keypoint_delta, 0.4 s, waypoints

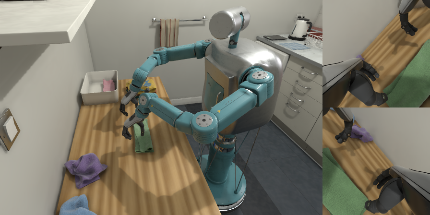R -171 674 946, 16 99 6, -92 17 -35, 46, tips 15 16 124, 21 77 125, 4 77 125. L -125 674 749, 17 99 1, 98 -17 9, 46, tips 15 -16 124, 21 -77 125, 4 -77 125. Base. Camera 772, 0 56 83, 100 0 0

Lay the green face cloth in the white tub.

R509577494495501498504499502t500499500i499500500 L501576509507498500499501500t500500500i500499500m500499500 B500500500
